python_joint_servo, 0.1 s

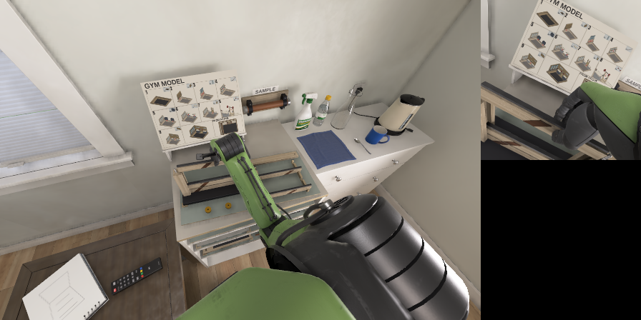R joints 13 7 117 -91 24, 529 -195 225, 8 13 -99, 94 -35 3, 7, tips 15 34 124, 24 57 125, 6 57 126, -10 43 55. Torso joints 883. Base. Head -33 52. Camera 113 -41 782, 52 -34 -79, -55 -84 0
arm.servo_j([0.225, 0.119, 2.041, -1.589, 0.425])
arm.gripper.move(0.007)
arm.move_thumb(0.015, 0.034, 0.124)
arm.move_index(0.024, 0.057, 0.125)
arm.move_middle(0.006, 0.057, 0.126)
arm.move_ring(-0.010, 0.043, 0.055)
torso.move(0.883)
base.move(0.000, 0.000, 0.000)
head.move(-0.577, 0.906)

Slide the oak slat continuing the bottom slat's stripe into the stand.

arm.servo_j([0.219, 0.119, 2.034, -1.576, 0.426])
arm.gripper.move(0.000)
arm.move_thumb(0.016, 0.046, 0.120)
arm.move_index(0.023, 0.050, 0.123)
arm.move_middle(0.006, 0.050, 0.123)
